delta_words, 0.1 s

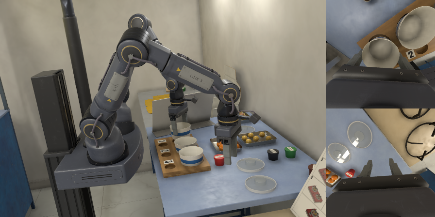R 170 481 954, 1 100 1, -50 1 -87, 49. L 21 538 1417, 0 100 0, -50 0 -87, 94. Base. Camera 1472, -3 29 96, 99 11 0

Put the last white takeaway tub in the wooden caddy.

R right 0 L right 1 down 14 tipaway 0 close 3 B500500500
